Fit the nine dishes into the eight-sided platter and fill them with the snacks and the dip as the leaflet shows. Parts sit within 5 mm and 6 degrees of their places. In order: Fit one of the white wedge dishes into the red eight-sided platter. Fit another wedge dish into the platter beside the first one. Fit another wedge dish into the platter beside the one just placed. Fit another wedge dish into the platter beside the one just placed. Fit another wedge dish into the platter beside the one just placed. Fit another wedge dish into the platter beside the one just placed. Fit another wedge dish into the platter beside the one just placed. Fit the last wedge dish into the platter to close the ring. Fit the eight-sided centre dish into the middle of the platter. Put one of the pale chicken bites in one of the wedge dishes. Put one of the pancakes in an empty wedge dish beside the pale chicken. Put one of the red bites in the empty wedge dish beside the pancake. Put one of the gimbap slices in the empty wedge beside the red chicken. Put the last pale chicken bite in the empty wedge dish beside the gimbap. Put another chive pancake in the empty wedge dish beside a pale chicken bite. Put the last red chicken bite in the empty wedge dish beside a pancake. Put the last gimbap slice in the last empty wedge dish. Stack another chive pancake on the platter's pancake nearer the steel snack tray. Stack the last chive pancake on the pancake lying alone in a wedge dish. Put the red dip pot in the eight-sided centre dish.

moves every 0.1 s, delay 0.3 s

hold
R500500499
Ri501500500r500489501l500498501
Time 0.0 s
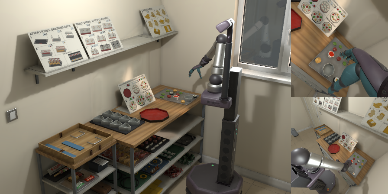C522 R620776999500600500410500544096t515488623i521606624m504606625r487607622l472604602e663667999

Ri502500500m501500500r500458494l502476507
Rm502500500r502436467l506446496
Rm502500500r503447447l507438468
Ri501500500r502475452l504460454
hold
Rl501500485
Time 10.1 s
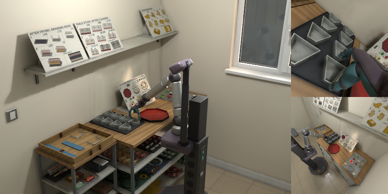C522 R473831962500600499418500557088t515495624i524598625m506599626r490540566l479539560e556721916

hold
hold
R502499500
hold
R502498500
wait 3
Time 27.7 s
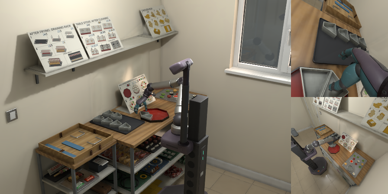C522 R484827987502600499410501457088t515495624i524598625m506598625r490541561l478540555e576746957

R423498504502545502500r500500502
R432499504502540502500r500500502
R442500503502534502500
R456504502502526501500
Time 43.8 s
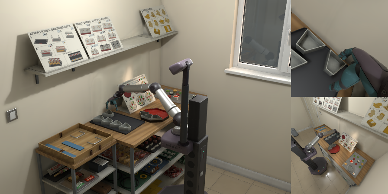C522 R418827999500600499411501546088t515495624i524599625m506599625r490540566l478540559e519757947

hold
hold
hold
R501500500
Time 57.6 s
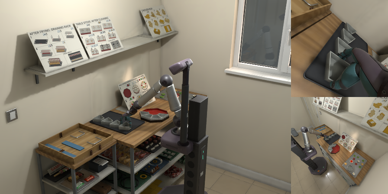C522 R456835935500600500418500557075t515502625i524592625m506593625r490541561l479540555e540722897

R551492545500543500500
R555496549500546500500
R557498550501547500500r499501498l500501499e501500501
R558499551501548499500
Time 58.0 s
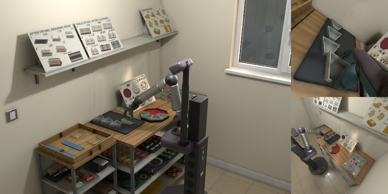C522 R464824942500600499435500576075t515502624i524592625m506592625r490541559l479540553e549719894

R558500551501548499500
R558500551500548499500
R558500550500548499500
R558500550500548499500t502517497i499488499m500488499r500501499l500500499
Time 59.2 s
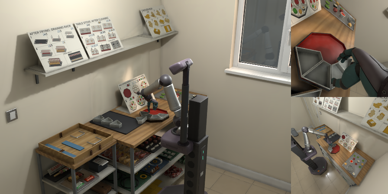C522 R512824985499600500565501576059t515511624i524584625m506584625r490540563l479540557e537723900

R492500494499495499500t500486500i500514500m500514500
R482501487498489497500
R469502479497482494500t500492500
R459503473496476492500
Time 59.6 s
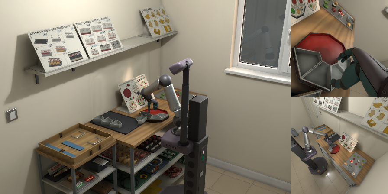C522 R512824985500600500565500576066t515506624i524588625m506588625r490540566l478540559e536723900

R452504468496472490500
R451505468497472490500
R455506469498474491500
R462507474498477492500
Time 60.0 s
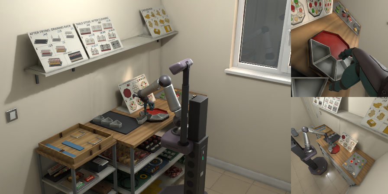C522 R502824978507600497549499587087t515495624i524598625m506598625r490540566l478540559e536724898

R472509480499483494500
R481510486499488496500
hold
hold
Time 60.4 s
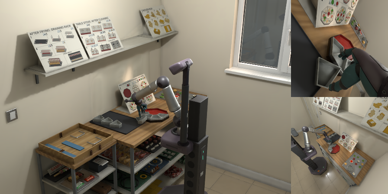C522 R488826969518598498522498598088t515495624i524598625m506598625r490540566l478540559e532725896

hold
R501500500
hold
hold
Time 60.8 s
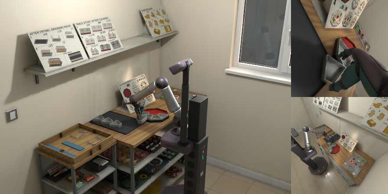C522 R484829966521598499514498599088t515495624i524598625m506598625r490540566l478540559e529726895

R502504500
R504509501501500500500
R506515501
R506518500
R506517500501500501500
R504513500
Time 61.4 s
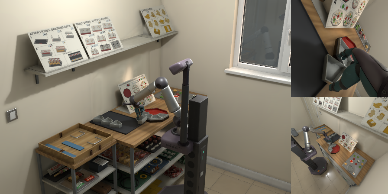C522 R484830966521598500514497599088t515495624i524598625m506598625r490540566l478540559e529726895

R503509500
hold
hold
hold
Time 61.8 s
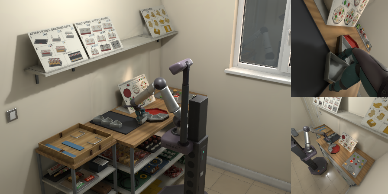C522 R485836966520598501514496599088t515495624i524598625m506598625r490540566l478540559e526728895

Rt500504500i500497500m500498500
Rt500514500i500487500m500488500
hold
Rt500502500i500499500m500489500
Rt501509501i500499501m500501500r500500499
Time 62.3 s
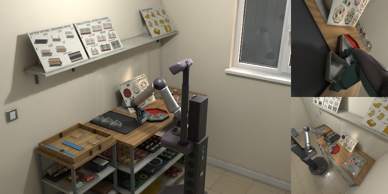C522 R486837966520598501514496599084t515497624i524596625m506597625r490540566l478540559e525728895

R502499501t501518501i499495501m500497500r500500497l501500498
Rt501527500i499489501m500493499
R502492501t500524499m500490499r500500497l501500497
R502481501i499487500m500489499r500500497
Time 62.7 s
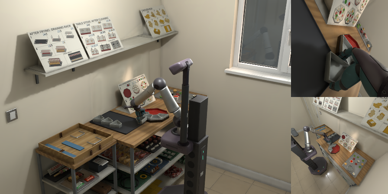C522 R486837966520598501514496599077t515500624i524592626m507592626r490540566l478540559e525728895

R506470505500503501500l501500498
R514463510500508501500t501523499r500500497l501500498
R527468521500517503500
R541478533500528504500r500501497l500500498
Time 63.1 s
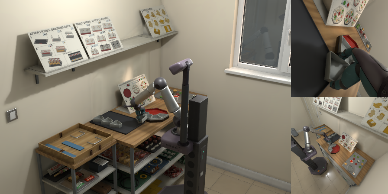C522 R486834966520598501514496599075t515503624i524592626m507593625r490540562l479540556e527727895

R553489543501537506500
R561495549502543506500r500501497l500500498
R566498552503546506500
R568499552504547506500
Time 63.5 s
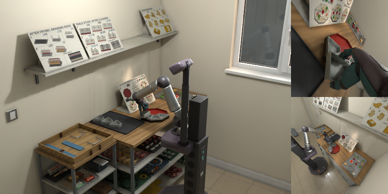C522 R494824973516599497534497594075t515502624i524592625m507593625r490540559l479540554e532725896

R566499551505546506500r500501499l500501499
R562499548505544505500
R555500543505539504500
R547503536505533502500r500501499l500501499
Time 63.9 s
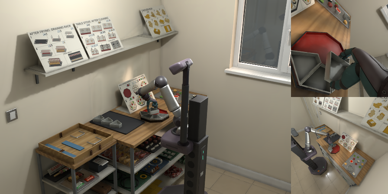C522 R514824990507600494576499565075t515502624i524592625m507593625r490541557l479540552e528727904

R536507527504526501500
R526512519503518501500
R515511511502511501500
R508507505
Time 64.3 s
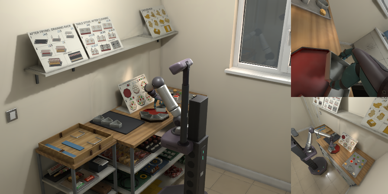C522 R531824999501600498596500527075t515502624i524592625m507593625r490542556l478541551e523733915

hold
hold
hold
hold
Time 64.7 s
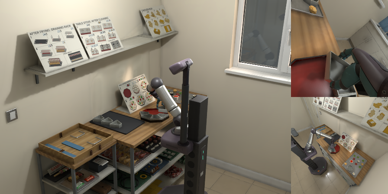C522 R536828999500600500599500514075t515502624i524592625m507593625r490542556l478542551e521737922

hold
R500500499
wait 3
R501503499499501499500
R501507499498502499500
R501515499
R501520499
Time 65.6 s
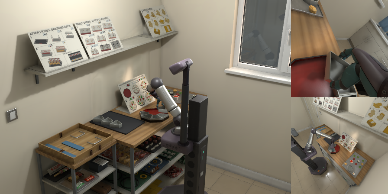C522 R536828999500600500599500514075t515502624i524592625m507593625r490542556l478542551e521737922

R501521499
R502518499e497505506
R505512498
R507507497
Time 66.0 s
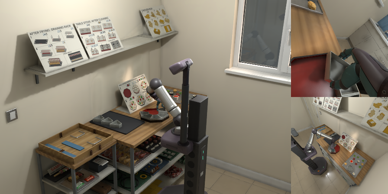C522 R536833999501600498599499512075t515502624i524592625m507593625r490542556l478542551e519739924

R507503497
R506502497
R504502498
R502503499t503523499m499489499r499501500
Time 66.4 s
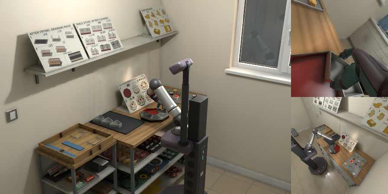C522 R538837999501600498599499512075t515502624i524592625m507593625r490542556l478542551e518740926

hold
hold
hold
hold
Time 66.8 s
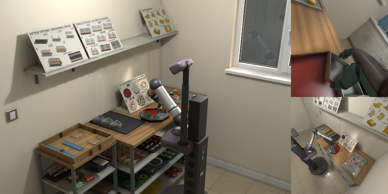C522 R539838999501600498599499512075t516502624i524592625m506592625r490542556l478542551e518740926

R501500500t500512501i500494501m500495500
Rt499500500i500499500m500499500
Rt500498500i500502500m500502500
R501498500t500496500i500504500m500504500
R501489499500498500500t500494500i500506500m500507500r500499502l500499501
R499478498500495500500m500505500r500500504l501497503
R491470493500488500500t499498500i500502500m500502500r500499503l501498505
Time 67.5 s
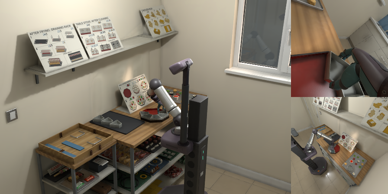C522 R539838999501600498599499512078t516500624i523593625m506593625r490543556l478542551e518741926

R479468487501479500500r500498506
R461475478501469500500r500499504
R446485469500461500500r500500504l500501503
R435493463500457500500r500500502
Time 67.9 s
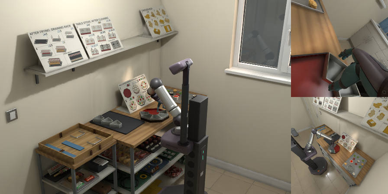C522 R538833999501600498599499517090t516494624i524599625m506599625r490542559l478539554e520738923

R431498461500455500500r500500502l500500502
R430499460500454501500
R430500460500453501500r500500502l501500501
R429500460500453501500l501500501
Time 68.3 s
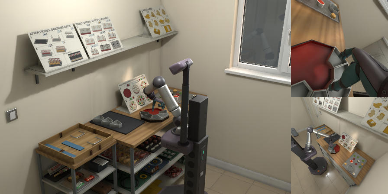C522 R523827998502600499585499553089t515495624i524599625m506599625r490541564l478540558e525730909

R429500460500453501500r500499501
R430499460500454501500
R430499460500454501500
R431499461500454501500
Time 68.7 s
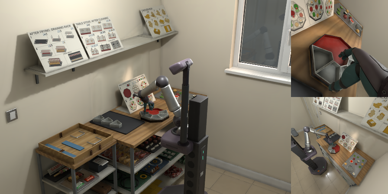C522 R500827985501600500547499588089t515495624i524599625m506599625r490541566l479540559e531725900

R430500461500454501500
R431500461500454501500
R431499461499454501500
R434499464499456501500
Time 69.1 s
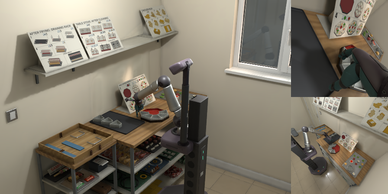C522 R476827972501600501496500600089t515495624i524599625m506599625r490540566l479539559e534724897

R440499467499460501500
R448500472500465501500
R456503476500471501500
R467507482499479501500
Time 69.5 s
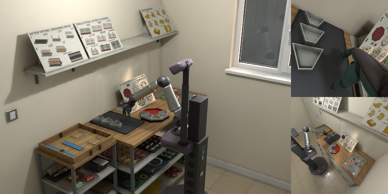C522 R454827959501600500447500585089t515495624i524599625m506599625r490540566l479539559e533725900

R477510488499486501500
R488508494
hold
hold
